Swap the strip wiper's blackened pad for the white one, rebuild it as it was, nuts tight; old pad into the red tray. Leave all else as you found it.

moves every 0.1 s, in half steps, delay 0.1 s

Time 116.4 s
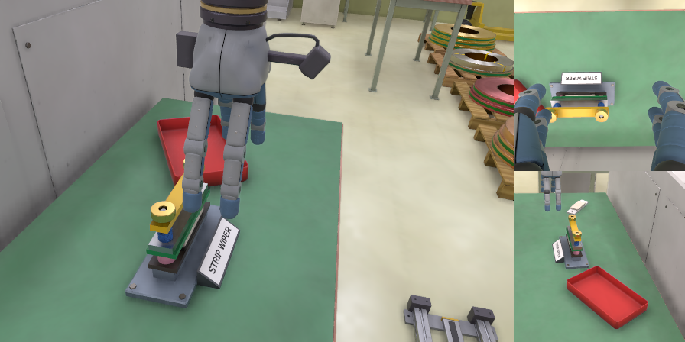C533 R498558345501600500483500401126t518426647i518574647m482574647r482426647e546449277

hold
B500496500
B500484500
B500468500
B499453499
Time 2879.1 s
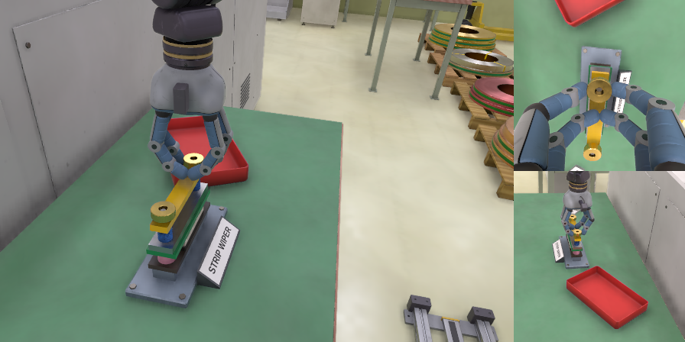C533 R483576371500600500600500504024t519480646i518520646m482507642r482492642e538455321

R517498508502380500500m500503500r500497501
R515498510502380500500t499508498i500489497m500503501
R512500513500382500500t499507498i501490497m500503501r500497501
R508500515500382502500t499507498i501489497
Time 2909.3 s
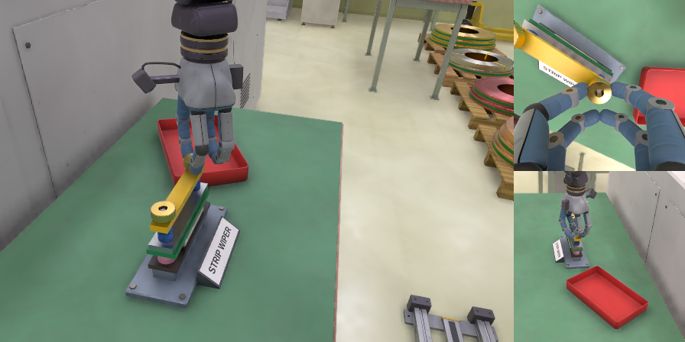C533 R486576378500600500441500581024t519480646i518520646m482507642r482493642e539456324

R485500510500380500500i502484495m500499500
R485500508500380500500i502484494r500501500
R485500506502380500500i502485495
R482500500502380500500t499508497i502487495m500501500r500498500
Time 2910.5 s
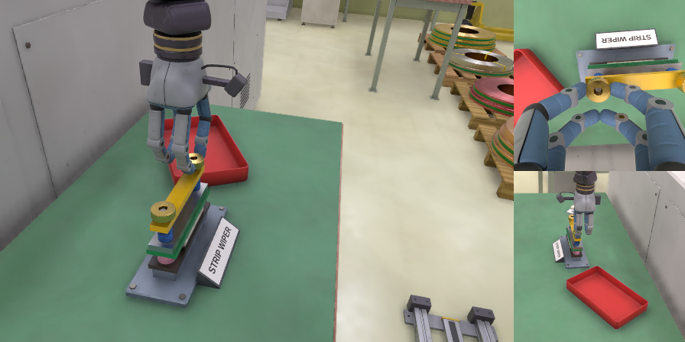C533 R479576376500600500497500400024t519479647i518519646m482507642r482493642e535458324

R502500486500402500500i503486496
R503500490500428500500t499510497i503487496m500501500r500499500
R501500494500460502500t499511496i503486495m500499500r500501500
Rt499511496i503485495
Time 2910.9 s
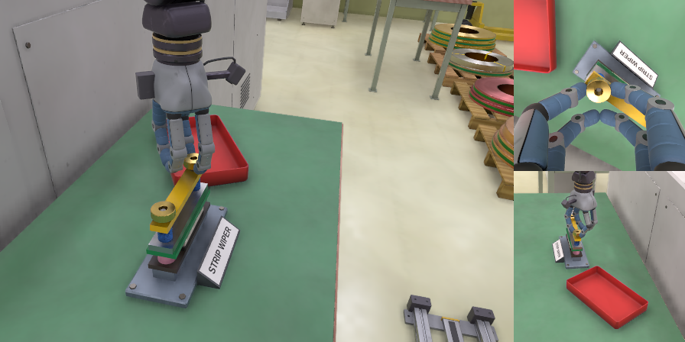C533 R479576373500600500556500417024t519479646i518520646m482507642r482493642e536457322

Ri503485495
Ri504486495
Rt500508498i503489497
R500500500500506500500t500503499i501496499m500499500r500501500
R498500502500514500500t500499500i500501500m500501500r500499500
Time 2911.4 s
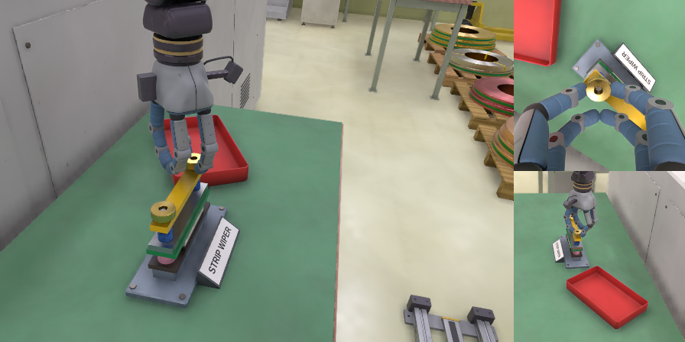C533 R480576373500600500557500418024t518479647i518520646m482507642r482493642e536457322

R496500504500528500500
R497500506500544498500t500499500i500501500m500502500r500498500
R497500510498572498500i500501500
R498500514498598500500t500497499i500502499m500504500r500496500
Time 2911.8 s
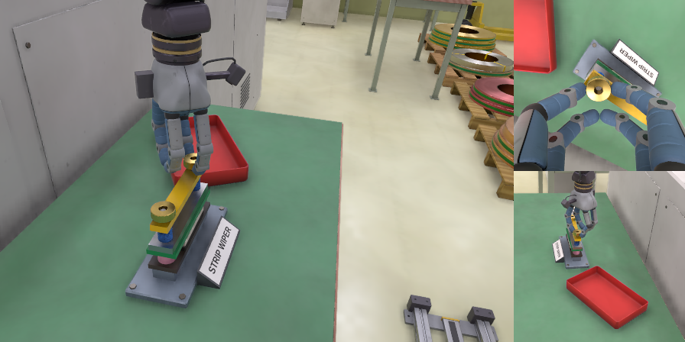C533 R479576374500600500536500407028t518477647i518522647m482509642r482492643e535457323

R500500518500614500500t500493500i500506500m500511502r500489502
R502500518500616500500t500493500i500506500m500515503r500485503
R506502515498616500500t500496500m500514503r500486503
R510500515498616500500t500501500m500510502r500490502
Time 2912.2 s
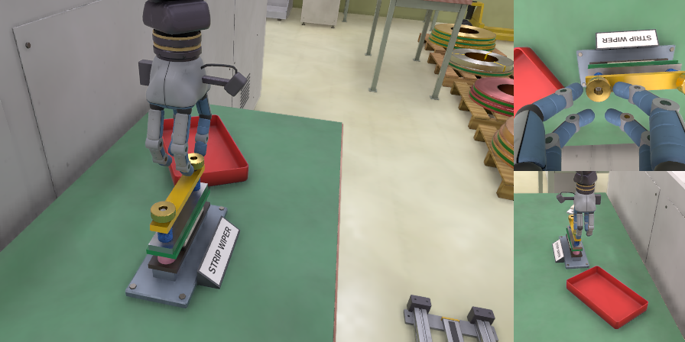C533 R479576378500600500460500408040t518471647i518526646m482520645r482481645e535458325

R514500513500616500500t500502500r500494501
R515500510500616498500t500501500m500503501
R517500506498616500500m500502501
R517502504498618500500
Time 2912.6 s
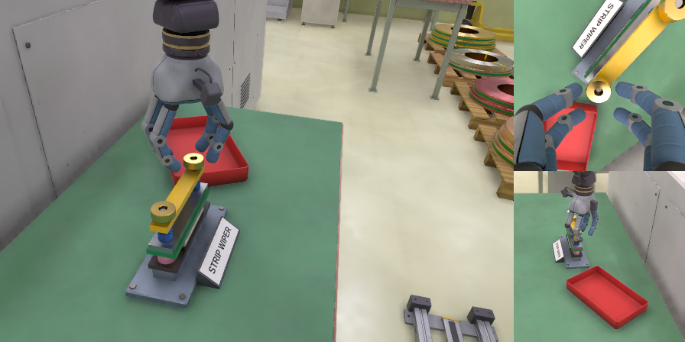C533 R482576380500600500406500466040t518472647i518528646m482527646r482473646e537458326

R518500500500618500500
R516500496500616498500
R515498492498616500500
R515500490498616500500
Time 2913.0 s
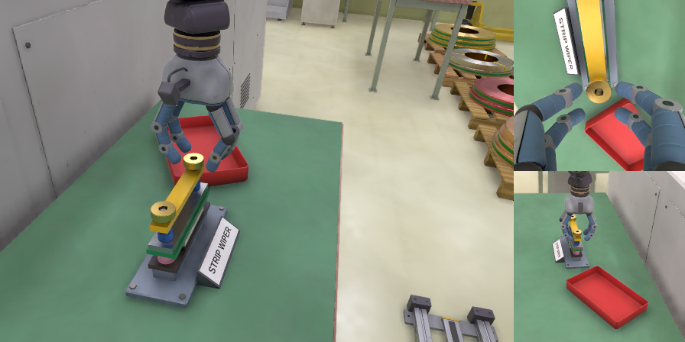C533 R485576380500600500407500537040t518472646i518528646m482528647r482473646e538457325

R513500486500616500500
R508502485500608500500
R505500489500572500500
hold
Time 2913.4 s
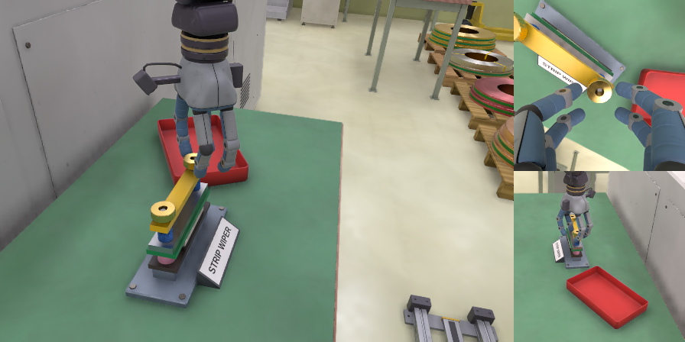C533 R488576377500600500468499595040t518472646i518528646m482528647r482473646e540455323

R500500500
hold
Rt500501500i500499500m500498500r500501500
Rt500505500i500495500m500495500r500504500
Rt500508500i500492500m500495500r500508500
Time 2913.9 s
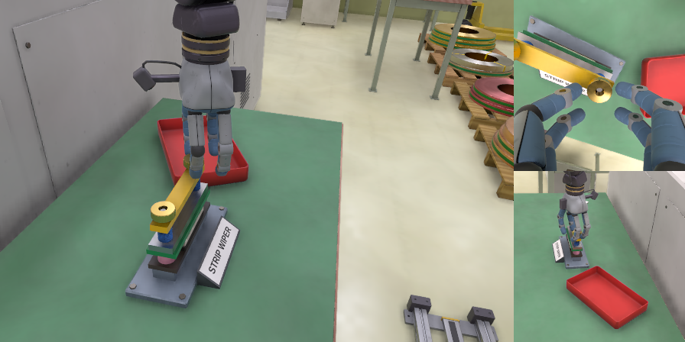C533 R488576377500600501473499596037t518473646i518527646m482526647r482474646e540455323

Rt500505500i500496500m500495500r500504500
Rt500505500i500496500m500495500r500504500
Rt500501500i500499500m500498500r500501500
Rt500504499i500493498m500494498r500506499
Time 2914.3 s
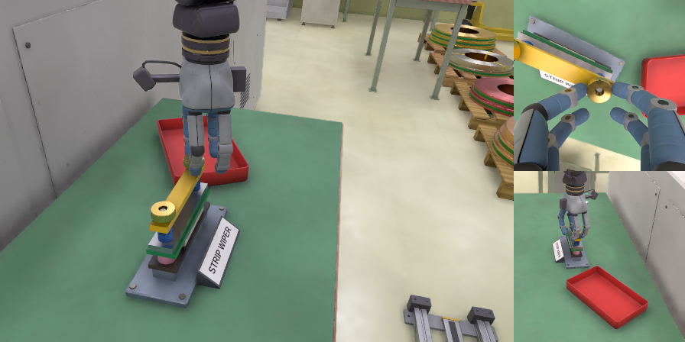C533 R488576377500600501473499596028t518479647i518523647m482521647r482479646e540455323

Rt500508497i500487496m500489496r500511497
Rt500511496i500483494m500485494r500515495
R500500502500492500500
R498500502500478500500t500512496i500482494m500492497r500508497
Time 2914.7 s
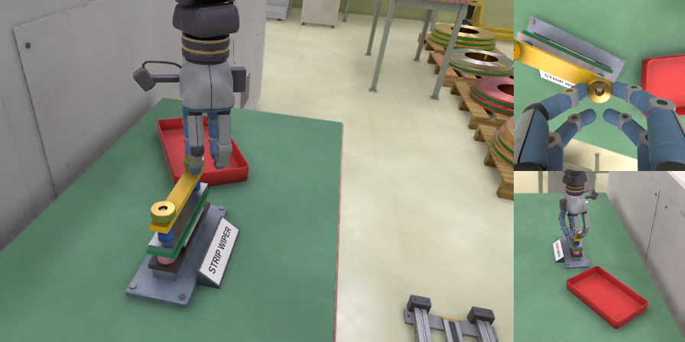C533 R488576377500600501472499596025t518480646i518521646m482508642r482492642e540455323

R497498506500458500500m500497500
R495498509500438500500
R493500511500418500500
R491500511500404500500
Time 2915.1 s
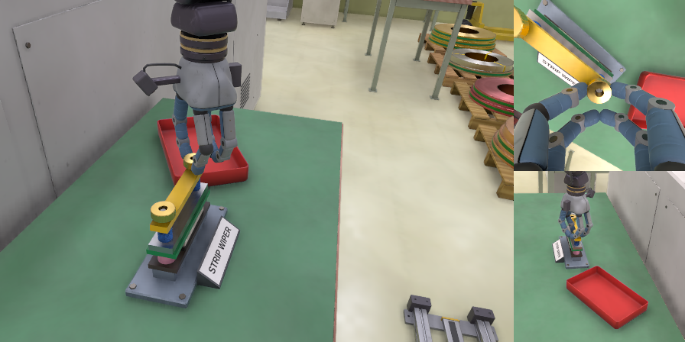C533 R487576379500600500436500577024t519480646i518520646m482507642r482493642e539456324

R487500510500396500500t499511496i500485495m500499499r500501500
R487500508502394500500
R487498508502394502500t499510497i500487496m500501500r500500501
R484498504502394502500t499510497
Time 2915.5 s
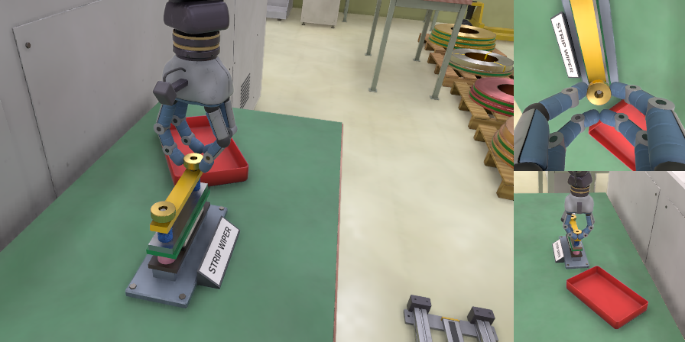C533 R484576380500600500403500524023t519480646i518520646m482507642r482493642e538457325

R484500502502394500500
R484500500502394500500t499509497i501488497m500501501r500499500
R485500496500394500500t499509497i501490497m500502501r500498500
R485500492500394500500t499508497i501491497m500503501r500497500
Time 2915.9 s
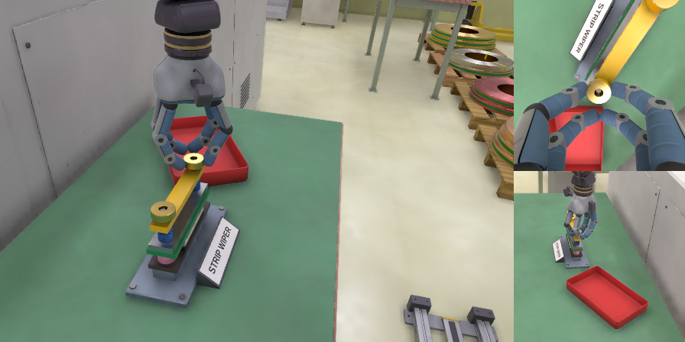C533 R481576379500600500412500453024t519480647i518520646m482508643r482492643e536458326

R487500489502394502500t499507498i501492497m500503501r500496501
R490500485502394502500t499506498i501493497m500504501r500496501
R490498487502394502500t499509497i501490497m500499500r500501500
R492500485500394500500t499512496i501487496m500495499r500505499
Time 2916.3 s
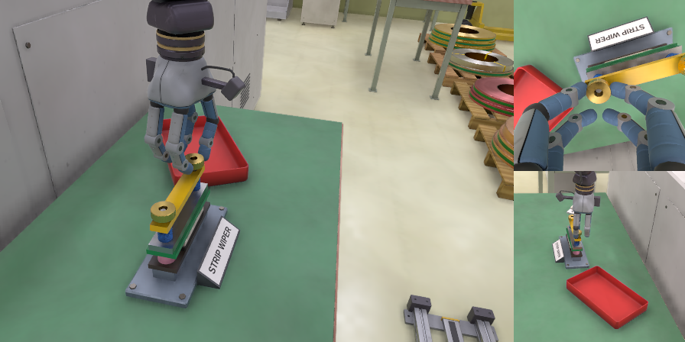C533 R479576377500600500475500403025t519479647i518520646m482512644r482489644e535458324

R500500484500394500500t499513495i501484495m500493497r500507497
R502500484500396500500i501484495
R504500485502412500500t499511496i502486495m500499499r500501499
R503500490500432500500t499510497i502488496m500502501r500498501
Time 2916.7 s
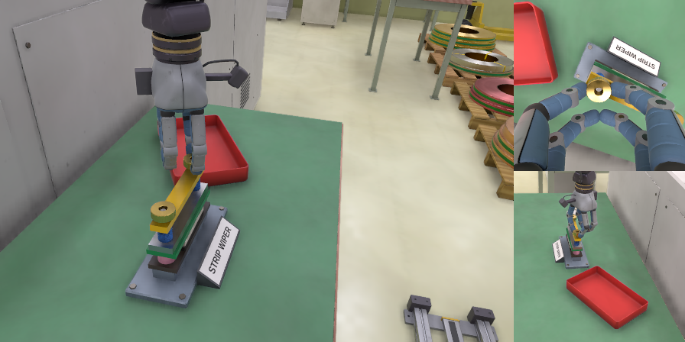C533 R479576374500600500537500407024t519480647i518520646m482507642r482493642e536457323

R499498492500460500500t499509497i502489496
Ri502489497m500502501r500498501
Ri502490497m500502501r500498501
R500500500t500508497i502490497
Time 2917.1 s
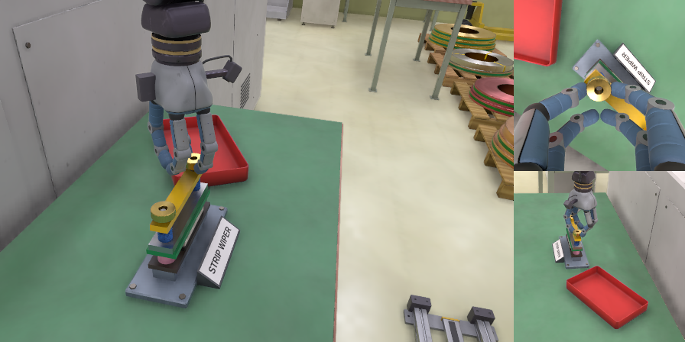C533 R480576373500600500558500419024t519480647i518520647m482510643r482491643e536457322

Rt500506498i501493498
R500500500500506500500t500502500i500497500m500499500r500501500
R500500500500514500500t499500500i500501500
R498500502500528500500t500499500m500500499r500500499
R497500506500546500500i500501500m500501500r500499500
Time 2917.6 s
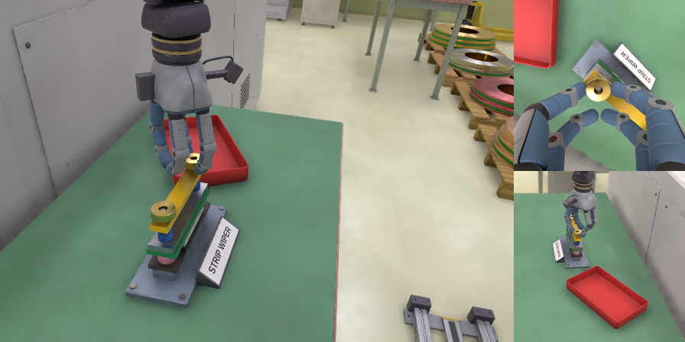C533 R479576373500600500550500413027t519478647i518521647m482509643r482491643e536457322

R497500510498574500500t500500499i500501500m500502500r500498500
R498500516498600500500t500498499i500503499m500504500r500496500
R500500518500614500500t500494500i500507500m500511502r500489502
R502500518500616500500t500493500m500514503r500485503
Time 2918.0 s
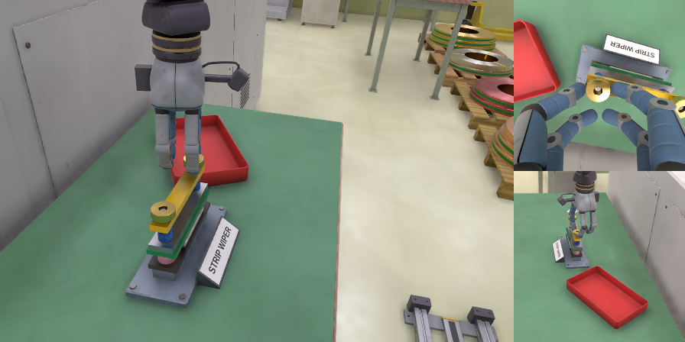C533 R479576376500600500489500401033t519475646i518524646m482513643r482487643e535458324

R506500515500616500500t500496500i500504500m500513503r500486503
R510502515498616500500m500509502
R514502513498616500500t500501500m500505501r500495501
R515500510498616500500m500503500
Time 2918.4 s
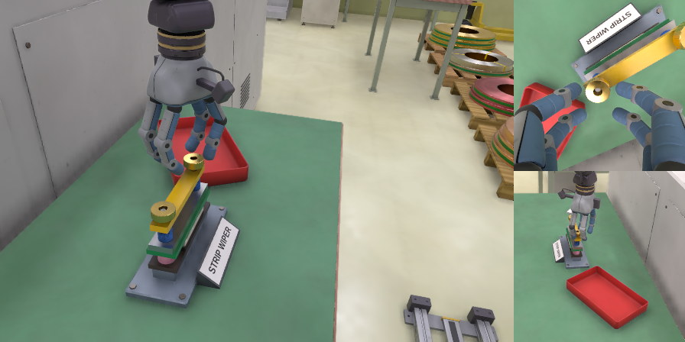C533 R480576379500600500427500432041t519471647i518528646m482525646r482474646e536458325

R515500506500616500500m500502500
R517500504500616498500r500499500
R518500500498616498500
R518500496498616500500
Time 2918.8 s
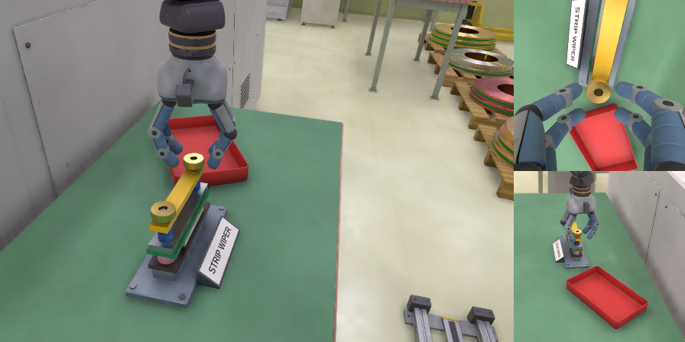C533 R484576380500600500401500516040t519472647i518528646m482528646r482472646e537458326

R515500492500616500500
R515500490500616500500
R511500489500616500500
R508500485498616500500
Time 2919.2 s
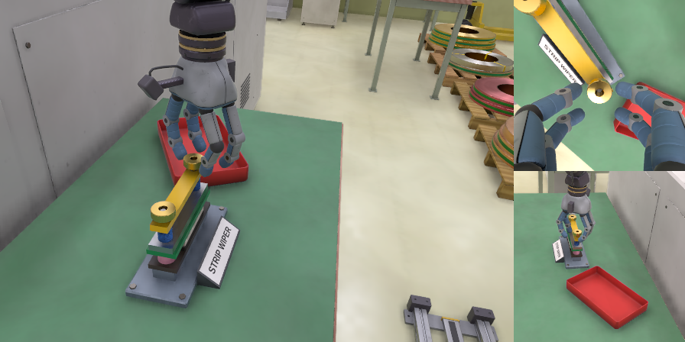C533 R487576378500600500444499583040t519472647i518528646m482528646r482472646e540456324

R504502481498614500500
R504500483498616500500
R500500484500616498500
R496500484500616498500
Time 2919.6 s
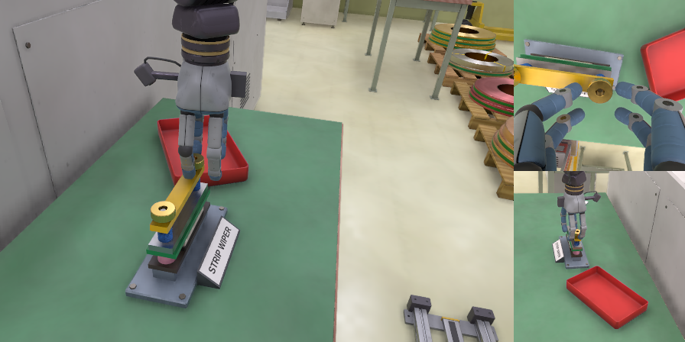C533 R488576375500600500512500599040t519472647i518528646m482528646r482472646e540455323

R490500483498616500500
R488500485498616500500
R487500489500616500500
R485500492500616500500
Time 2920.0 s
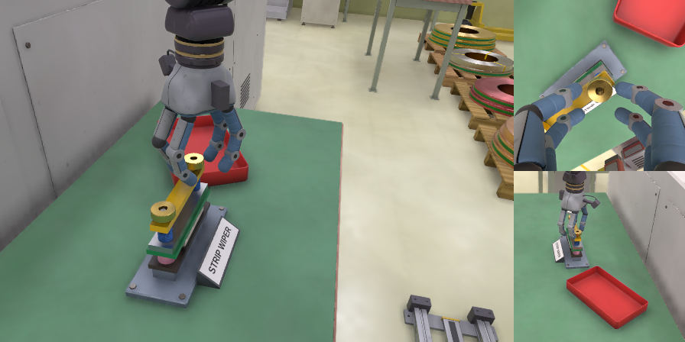C533 R486576372500600500586500552040t519472647i518528646m482528646r482472646e539455321

R483500496500616500500
R482500498498616500500
R482500502498616500500
R484500504498608500500
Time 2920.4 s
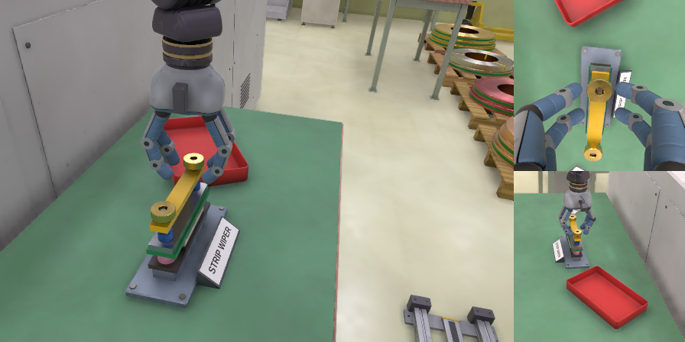C533 R482576371500600500599500483040t519472647i518528646m482528646r482472646e538455321

R490502503500570500500
R496500502500530500500
R500500500
hold
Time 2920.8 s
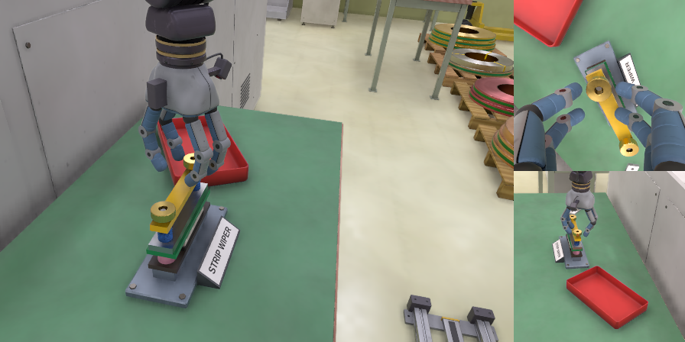C533 R481576372500600500583500444040t519472647i518528646m482528646r482472646e537456321

Rt500502500i500499500m500499500r500501500
Rt500505500i500495500m500495500r500505500
Rt500505500i500492500m500492500r500508500
Rt500505500i500496500m500496500r500504500
Rt500505500i500496500m500496500r500505500
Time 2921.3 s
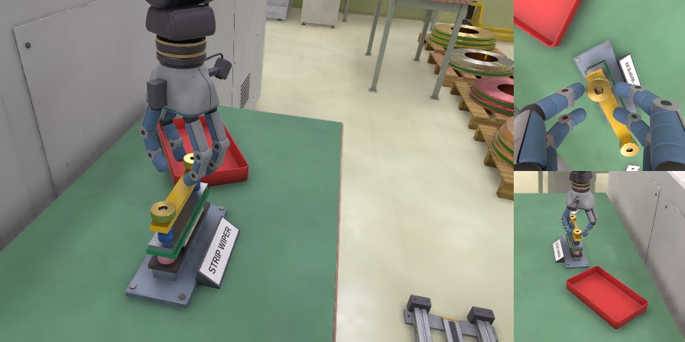C533 R481576372500600500583500444030t519476647i518523646m482523646r482477646e537456322

Rt500503500i500499500m500499500r500501500
Rt500504498i500493498m500494498r500507498
Rt500508497i500487496m500488496r500512496
R500500500500498500500t500511496i500483494m500484495r500516495
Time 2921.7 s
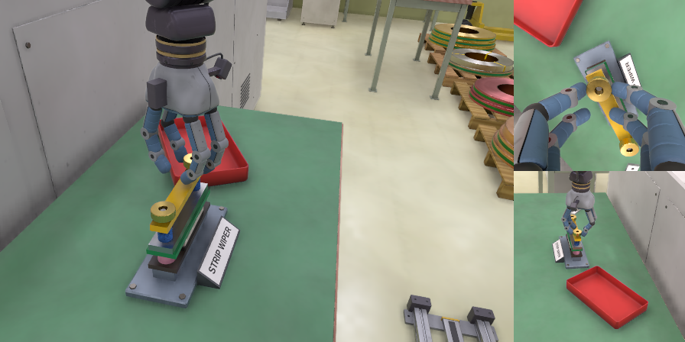C533 R481576372500600500583500445026t519479646i518521646m482517645r482484645e537456322

R502500500500490500500m500488496r500511496
R504500498500478500500t500512496i500483494m500492497r500508497
R506498497500458500500m500496499r500504499
R508498497502440500500r500503499
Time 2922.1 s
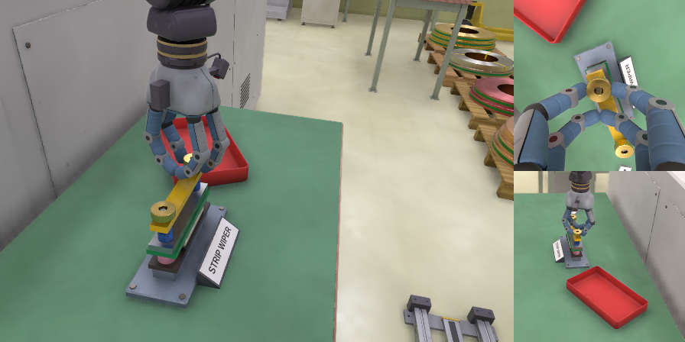C533 R481576372500600500591500458024t519480646i518520646m482507642r482494642e537456321

R512500499502414500500
R516500498502394500500
R518500502500384500500
R517498504500382500500
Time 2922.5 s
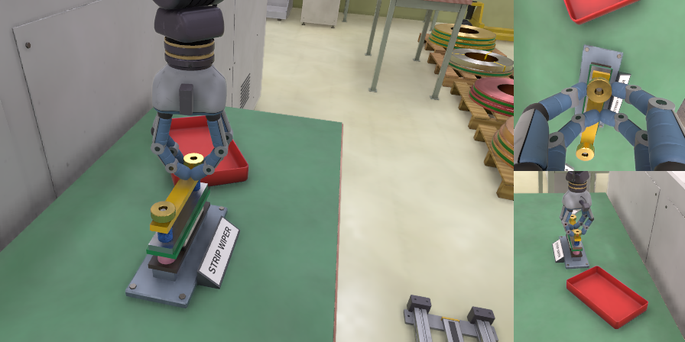C533 R484576371500600500597500524024t519480646i518520646m482507642r482493642e539455321

R515498510500380500500m500498499r500502499
R512500513502380502500
R510500515502380502500t499509497i500484495m500499500r500501500
R508500515502380500500i501485495
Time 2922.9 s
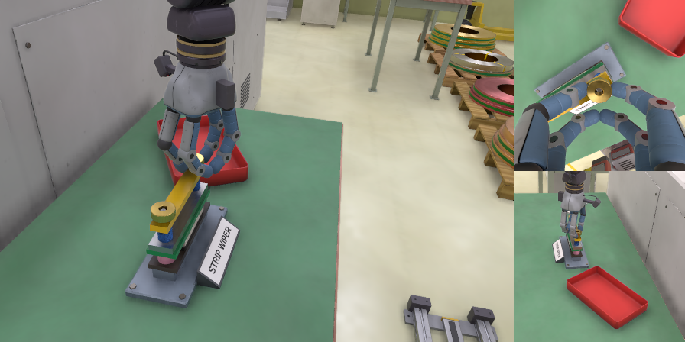C533 R487576374499600500557500582024t520481646i518520646m482507642r482493642e540455321

R506500515500380498500i501485495m500499500
R500500518500382500500i501486496m500500499r500500499
R498500516500382500500t499508498i501486496m500501500r500499500
R496500517502380500500t499507498i501487496
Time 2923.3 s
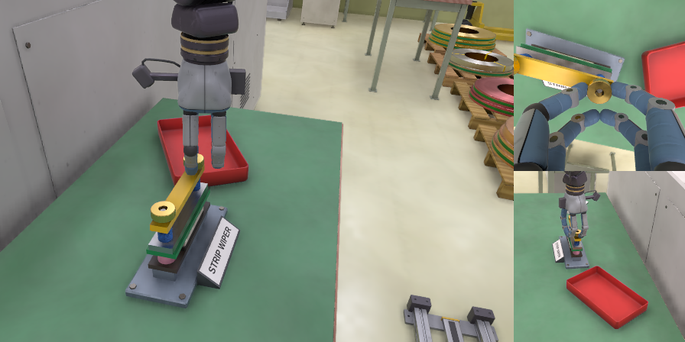C533 R487576377500600500468500595025t519480646i518521647m482507642r482492642e540456324

R489500513502380500500i501486496
R489500513500380500500i501488496m500501501
R485500508500380500500i501488496m500502501r500498501
R485500508502380500500t500506498i501489496
